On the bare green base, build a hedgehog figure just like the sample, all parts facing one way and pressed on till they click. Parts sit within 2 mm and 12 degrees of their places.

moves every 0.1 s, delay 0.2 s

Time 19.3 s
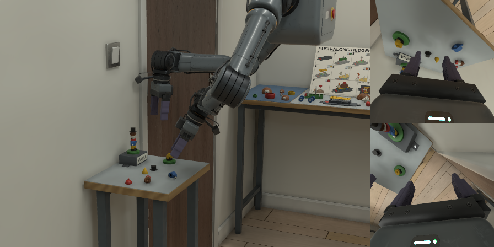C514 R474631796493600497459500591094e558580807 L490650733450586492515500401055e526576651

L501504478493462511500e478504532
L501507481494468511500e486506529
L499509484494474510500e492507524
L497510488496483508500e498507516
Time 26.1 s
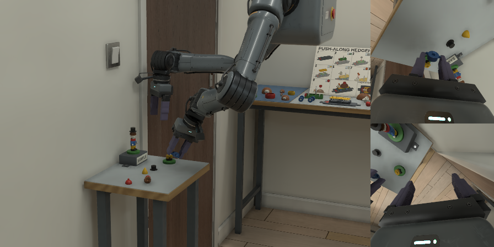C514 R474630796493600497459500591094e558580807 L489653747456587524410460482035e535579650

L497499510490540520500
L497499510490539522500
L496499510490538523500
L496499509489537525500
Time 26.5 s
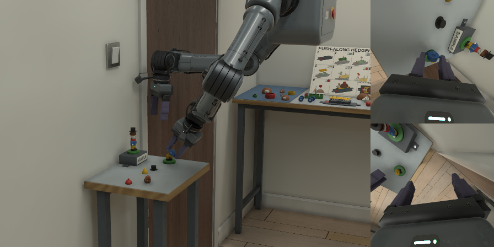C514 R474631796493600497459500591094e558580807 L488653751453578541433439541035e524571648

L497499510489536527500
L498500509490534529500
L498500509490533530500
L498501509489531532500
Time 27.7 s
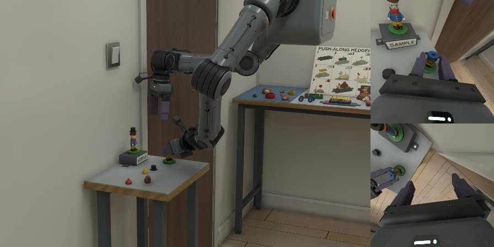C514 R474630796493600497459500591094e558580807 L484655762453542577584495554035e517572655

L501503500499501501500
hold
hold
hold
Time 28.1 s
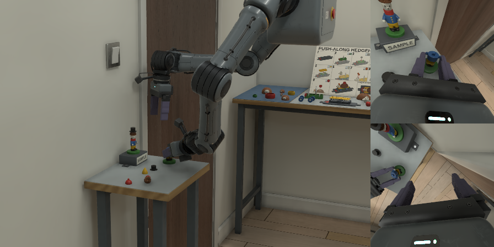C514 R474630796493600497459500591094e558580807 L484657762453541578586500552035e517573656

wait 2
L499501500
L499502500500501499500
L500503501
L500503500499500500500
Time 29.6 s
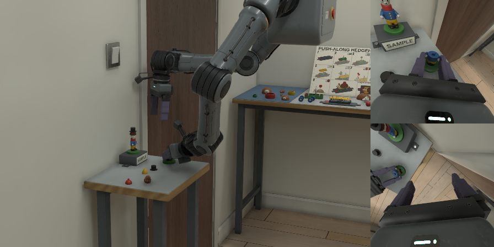C514 R474630796493600497459500591094e558580807 L484659762454542578586499551035e517574657

hold
hold
L501501499
L501499499
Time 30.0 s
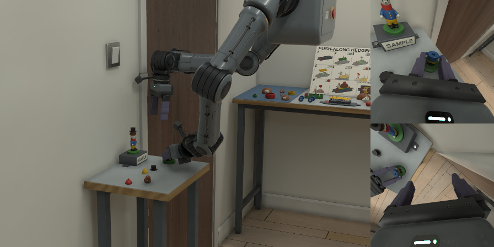C514 R474631796493600497459500591094e558580807 L484659762454541578586499551035e517574658

L500498500
L500497500
L499497500
hold
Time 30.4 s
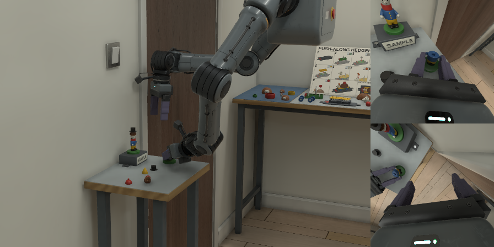C514 R474631796493600497459500591094e558580807 L484659762454542578586499551035e517573657

L500500500
hold
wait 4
L500500500501495500500
L500499500501490500500
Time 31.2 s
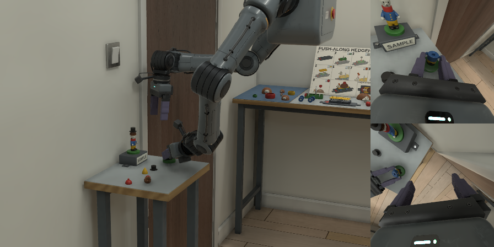C514 R474630796493600497459500591094e558580807 L484658762454542578586499551035e517573657

L500499500500485501500e510514509
L499500500500480501500
L499500500500479500500
L500500500500481500500
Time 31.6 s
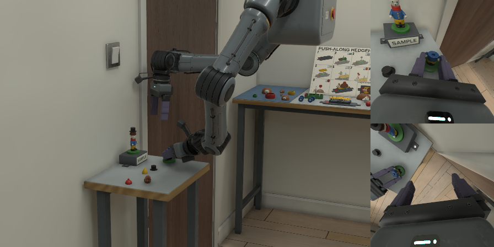C514 R473630796493600497459500591094e558580807 L484658762438541566573499569035e522579660

L500500499500486500500
L500500499500491500500
L500501499500495500500
L500503500
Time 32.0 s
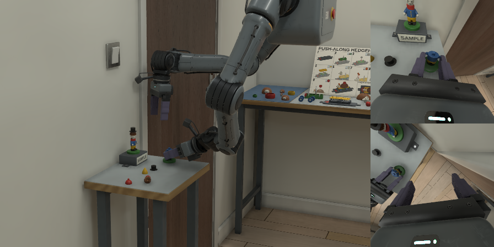C514 R474630796493600497459500591094e558580807 L484658762426542552557499582035e527585665

hold
L500501500500500500511
hold
hold
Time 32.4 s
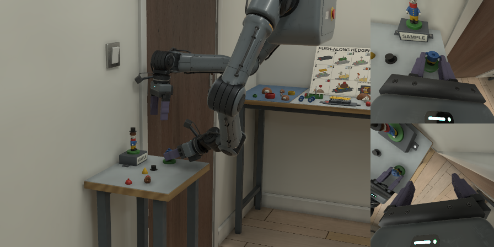C514 R473630796493600497459500591094e558580807 L484659762424542550555499584035e529586667

hold
hold
hold
L504492497
L508482493500501500494
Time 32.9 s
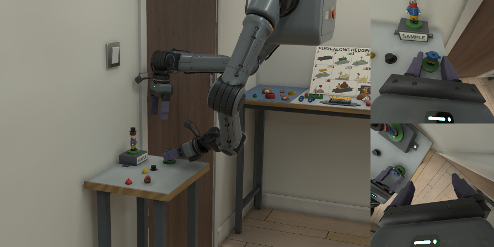C514 R474630796493600497459500591094e558580807 L484659762424542550555499584046e529586667

L509473486498503499500
L506465479495506498500
L501462469492511496500
L497463460490515495500
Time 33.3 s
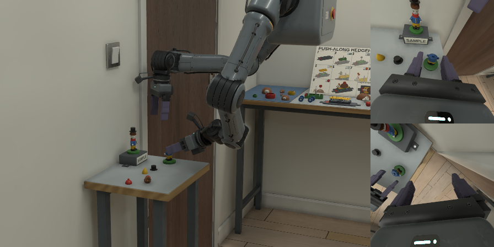C514 R474631796493600497459500591094e558580807 L487650757426544552557500582046e527582661

L492469453490519494500
L489477450489521493500
L486487448489522493500
L483496446490524493500
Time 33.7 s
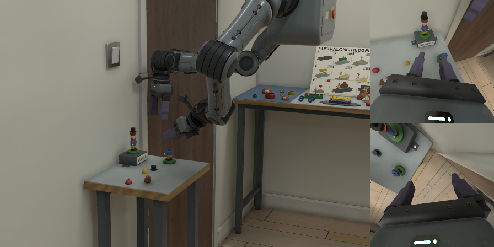C514 R473630796493600497459500591094e558580807 L484633736447559560578507562040e519547633

L480507446491525493500
L479516447492525493500
L479526456493523493500
L480533465495520494500
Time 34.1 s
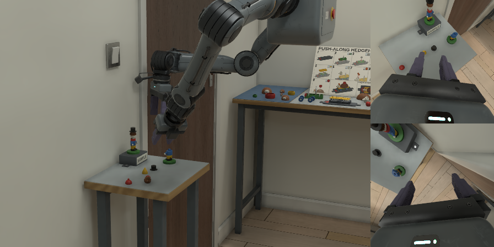C514 R474630796493600497459500591094e558580807 L476635713476572565596506528040e521529625

L485535479497515496500
L490533490498510498500
L494527498e486517516
L497519501499501499500
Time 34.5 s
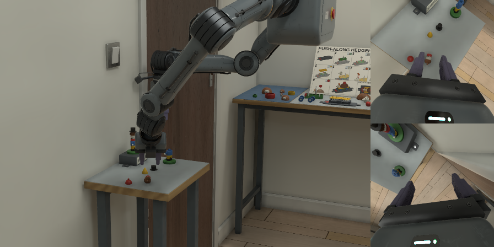C514 R473630796493600497459500591094e558580807 L469650703497576565600500505040e515538632

L498510501
hold
hold
hold
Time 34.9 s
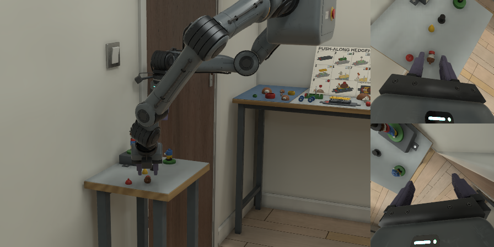C514 R473630796493600497459500591094e558580807 L469655703498576564600500504040e512541635

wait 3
L499507503500501501500
L498514507500502501500
L499516508
L500513507500501500474
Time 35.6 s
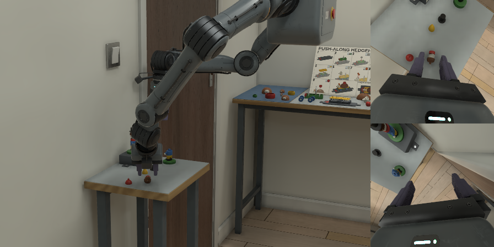C514 R473630796493600497459500591094e558580807 L468657704498577564600500503040e511543637

L500508503
L500504501
hold
hold
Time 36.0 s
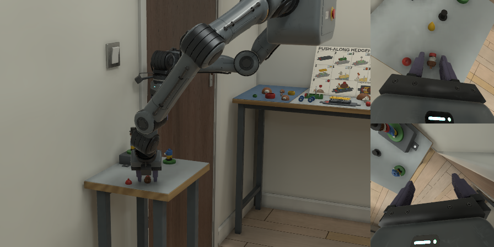C514 R474630796493600497459500591094e558580807 L468662706499577564600500501040e510546640

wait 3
L500500500500500500490
hold
hold
L501491502500498498500
L502483506500495494500
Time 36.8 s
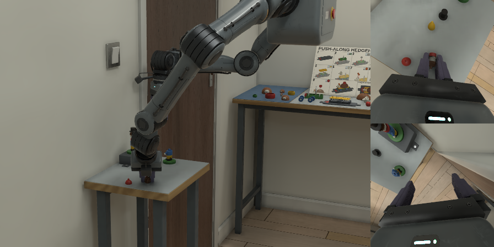C514 R474630796493600497459500591094e558580807 L468662706499577564600500501020e510547640

L504482512499489486500
L506483519499482477500
L507484527498477471500
L509486531497474467500
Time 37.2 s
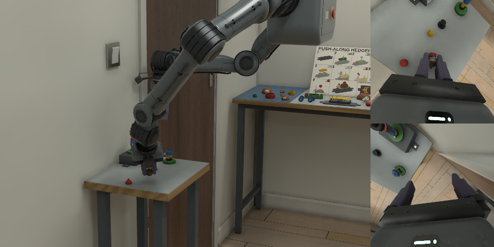C514 R474630796493600497459500591094e558580807 L470655712504577564596480519020e510543638

L509488532495472465500
L510489534493471465500
L510491535491472465500
L510492535490472465500
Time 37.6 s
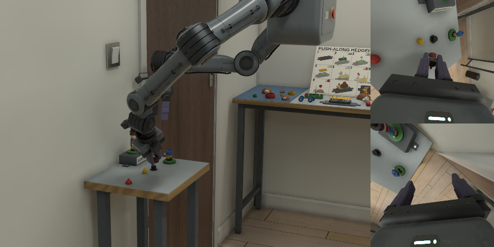C514 R474630796493600497459500591094e558580807 L474649726517576562558441556020e506547644

L510492535489472466500
L511493534487472466500
L511495534485473466500
L509496533484474467500
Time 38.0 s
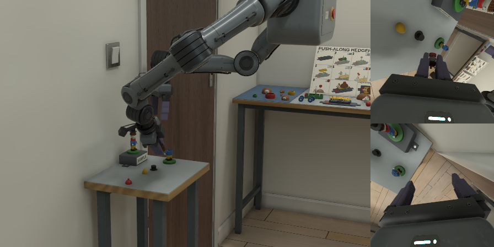C514 R474630796493600497459500591094e558580807 L478646739529574560502437577020e502552651

L508497531484475470500
L508498527484477472500
L507501522485481476500
L505503518487485481500
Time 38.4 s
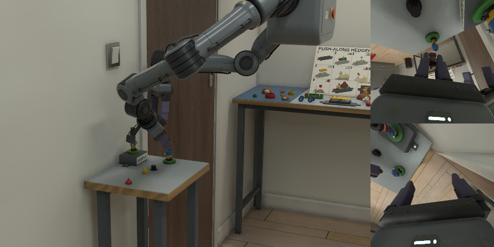C514 R474630796493600497459500591094e558580807 L483645755543571556442475577020e498560668

L504507512491490488500
L503509506495494493500
L501507502
hold
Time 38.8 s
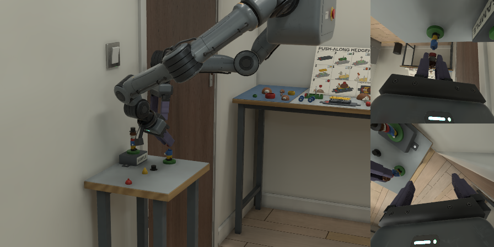C514 R474630796493600497459500591094e558580807 L485647761549569554426499568020e497563677

L500500500500500500500
hold
L500500500
hold
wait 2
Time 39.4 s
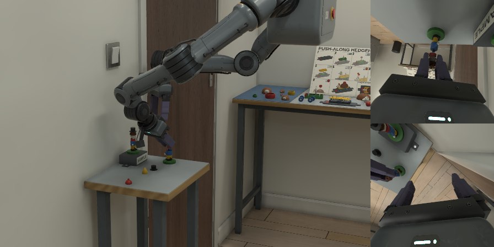C514 R474630796493600497459500591094e558580807 L485648761549569554426500567020e497563678

L499501500
L499502500
L499503500
L499504500
L500503500
L500502500
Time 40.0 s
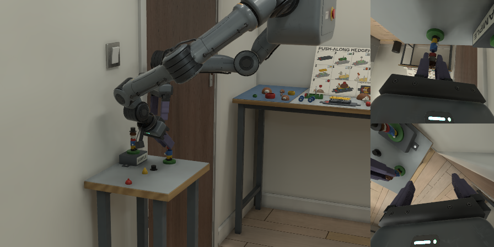C514 R474630796493600497459500591094e558580807 L484649761549569554426500567020e496563678

L500502500
hold
hold
hold
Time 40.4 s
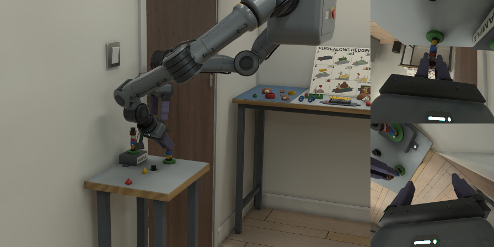C514 R474630796493600497459500591094e558580807 L484650761549569554426500567020e496564679

L500501500
L500503500
L500503500
L500504500500500500500
hold
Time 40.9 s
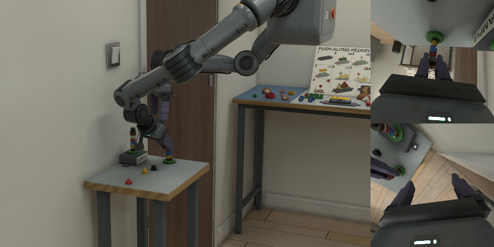C514 R473630796493600497459500591094e558580807 L484650761549568554426500567020e496564680

hold
L500501500
L500500500
L500498500
L500497500
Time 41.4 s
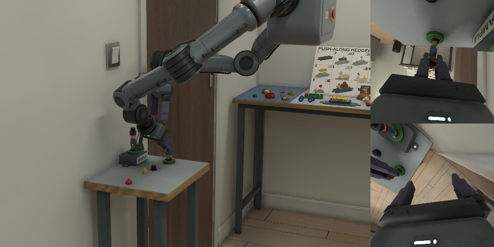C514 R474631796493600497459500591094e558580807 L484650761549568554426500567020e496564680

L500497500
hold
hold
hold
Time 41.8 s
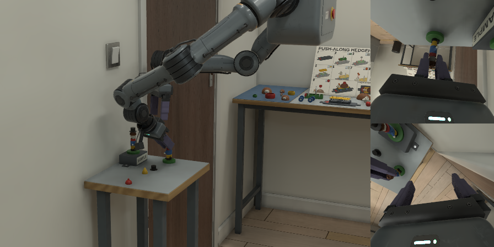C514 R474630796493600497459500591094e558580807 L484649761549569554426500567020e496564679

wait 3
L500502500
L500503500500500499511
L500502500
hold
hold
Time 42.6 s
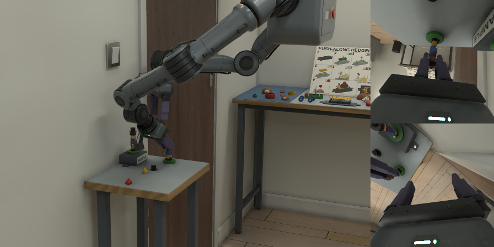C514 R474630796493600497459500591094e558580807 L484650761549568554426500567020e496564680

hold
hold
L497493497500500501500
L495486493500501503506
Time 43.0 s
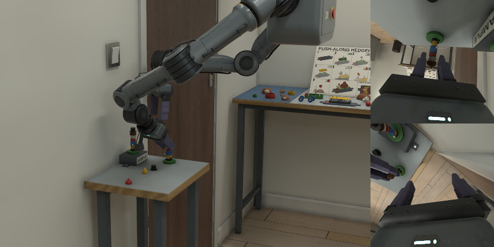C514 R474630796493600497459500591094e558580807 L484650761550568554426500567031e496564680

L492484488501505513500
L491487484503511523500
L491493482502516531500
L491499482500519536500e505482466
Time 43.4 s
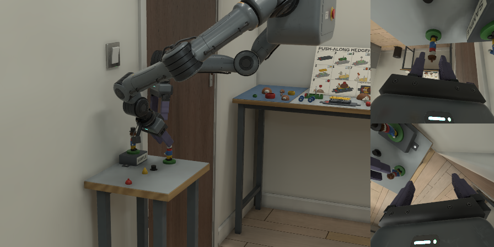C514 R473630796493600497459500591094e558580807 L481644756540576552434485573037e497560669

L492503482497522537500
L492505482495523536500
L492508483492524535500
L493510483488524534500
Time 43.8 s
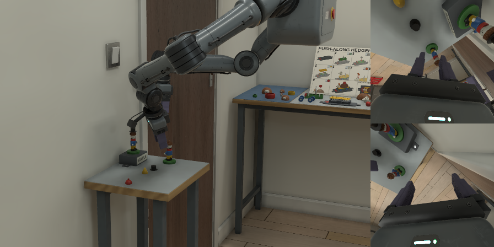C514 R474630796493600497459500591094e558580807 L478644749512590542470463588037e498554659

L493510486486523531500
L493511488486521526500
L494511490486518521500
L496511492487514517500
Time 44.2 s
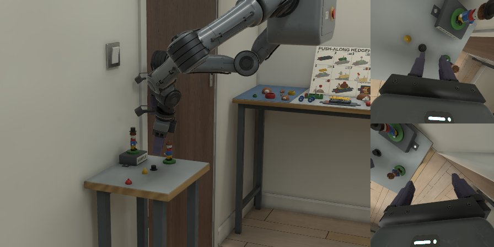C514 R474630796493600497459500591094e558580807 L474649741476594525525481595037e501553655

L496512496492509511500
L496512498496504505500
L497507499498501502500
hold
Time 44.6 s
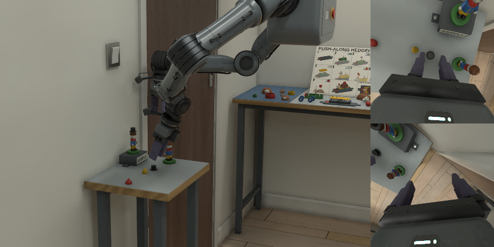C514 R474631796493600497459500591094e558580807 L472654739463591517541499591037e501555657

hold
hold
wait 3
L498508501
L496516502
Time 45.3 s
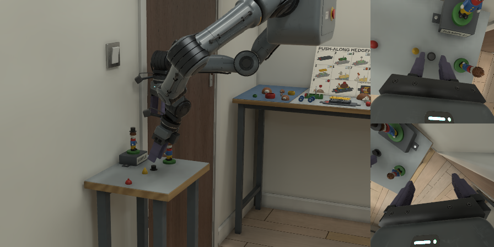C514 R474630796493600497459500591094e558580807 L472655739462591517541500591037e501555657

L496518503
L496515502500501500474
L498509501
L499503500
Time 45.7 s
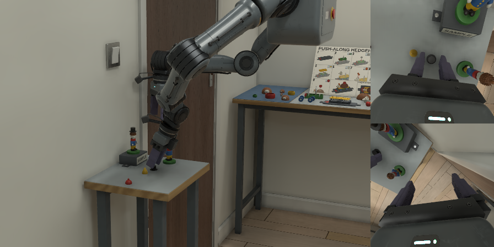C514 R474630796493600497459500591094e558580807 L470661740462591517541500591037e501558660

hold
L500500500
hold
hold
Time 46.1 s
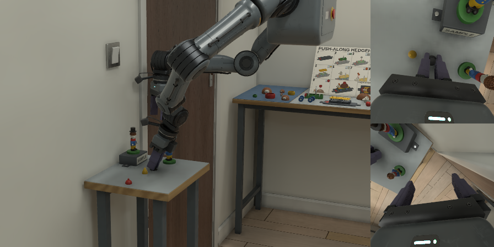C514 R474630796493600497459500591094e558580807 L470663740462591517542500591017e501559661

hold
L500500500500500500490
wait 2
L501491501
L503480504500501500500
L507470511500504500500
L512464520500507499500
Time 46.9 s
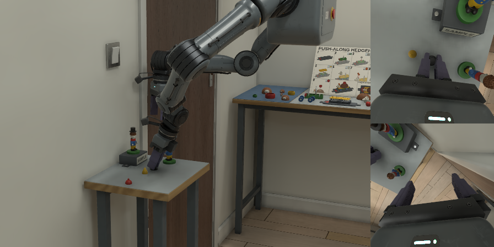C514 R474631796493600497459500591094e558580807 L470661740462591517542500591017e501558660

L518463529499509499500
L521465535499511500500e487496519
L520473535500511500500
L518483529500509500500
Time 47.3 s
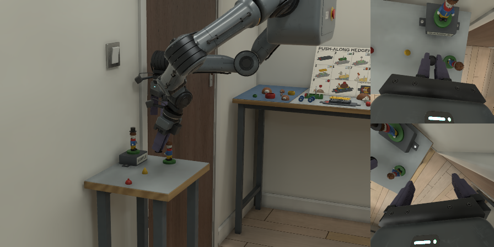C514 R473630796493600497459500591094e558580807 L476646748465591521550500586017e498555661

L512497519500506500500
L506507511500503500500
L503507504
hold
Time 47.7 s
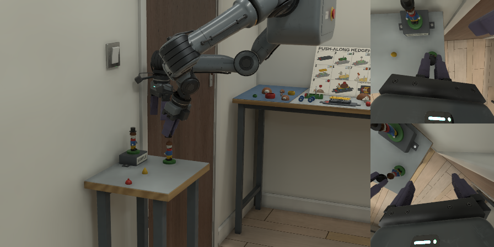C514 R474630796493600497459500591094e558580807 L483639761467591525562500579017e494556670

hold
hold
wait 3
L499501500500501499500
L499502500
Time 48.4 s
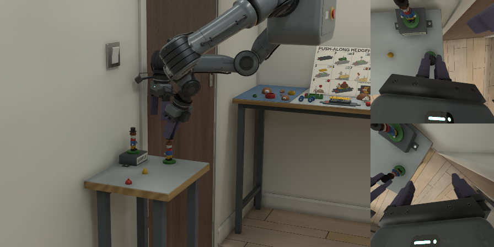C514 R474630796493600497459500591094e558580807 L484640762467591526562500578017e495556670

L499503500
L500504500
L500503501
L500502500
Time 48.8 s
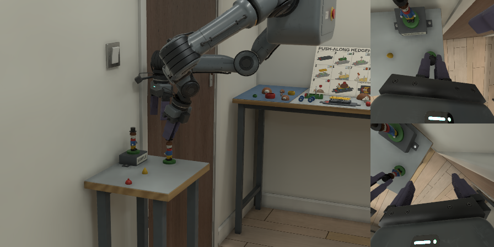C514 R474630796493600497459500591094e558580807 L483642762468591526563500578017e495556670

L500502500
hold
hold
hold
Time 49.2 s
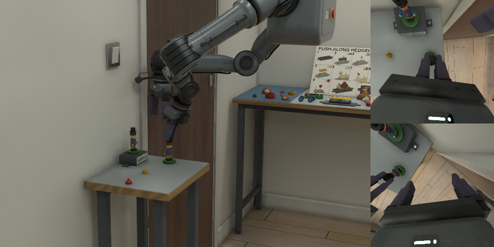C514 R474630796493600497459500591094e558580807 L483643762468591526563500578017e495557670

L500501500
L500503500
L500503500
L501504500
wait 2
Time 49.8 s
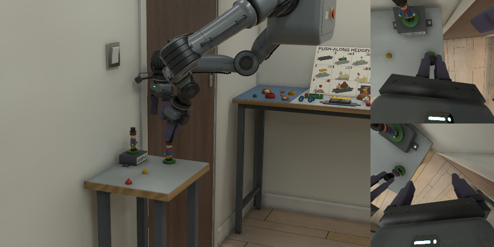C514 R473630796493600497459500591094e558580807 L483643762468591526563500578017e495557670

L500501500
L500500499
L500498500
L500497500
L500497500
hold
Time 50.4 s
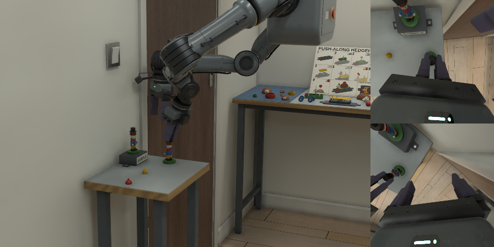C514 R474630796493600497459500591094e558580807 L483642762469591526563500578017e495557670

hold
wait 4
L500502500501500500500
L500503500501500500512
hold
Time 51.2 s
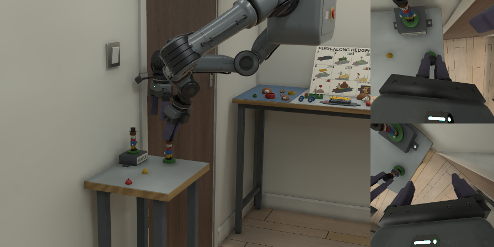C514 R474630796493600497459500591094e558580807 L483642762468591526563500578017e495557670

hold
hold
hold
hold
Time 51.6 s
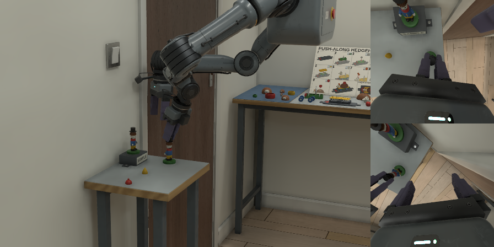C514 R474630796493600497459500591094e558580807 L483643762469591527563499578028e495557669

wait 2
L502491498
L504480496500500500540
L505468495500499500540
L507460494500500500540
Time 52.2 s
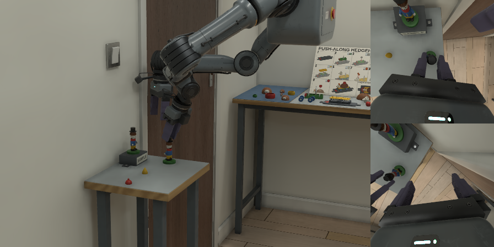C514 R474630796493600497459500591094e558580807 L484640761469591527563499578029e495555668

L507459494500500500540
L507464494500500499540
L505473496500500499533e492485503
L503481497e492485504
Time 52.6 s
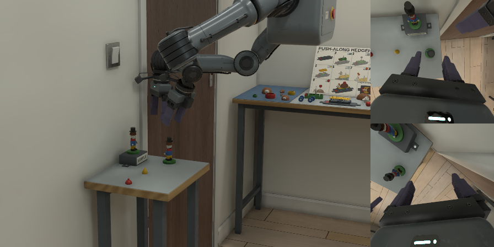C514 R474630796493600497459500591094e558580807 L487623759468591527563498578068e492550667

L502490498e495490504
L501497500499500500500
hold
hold
